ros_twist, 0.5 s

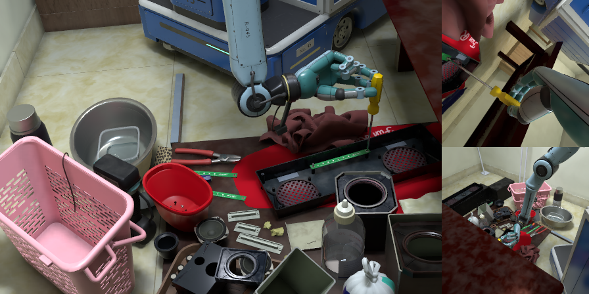R 381 595 224, -35 94 2, -94 -35 -3, 16, tips 18 40 148, 28 74 149, 7 74 150, -12 52 66, -26 49 61. Camera 1322 1165 1002, -50 -58 -65, -70 71 -10

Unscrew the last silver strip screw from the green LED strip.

twist: {linear: {x: 0.003, y: -0.001, z: 0.002}, angular: {x: -0.01, y: 0.00, z: 0.72}}
gripper: {position: 0.002}
thumb: {thumb_x: 0.000, thumb_y: 0.000, thumb_z: 0.000}
index: {index_x: 0.000, index_y: 0.000, index_z: 0.000}
middle: {middle_x: 0.000, middle_y: 0.000, middle_z: 0.000}
ring: {ring_x: 0.000, ring_y: 0.000, ring_z: 0.000}
little: {little_x: 0.000, little_y: 0.000, little_z: 0.000}
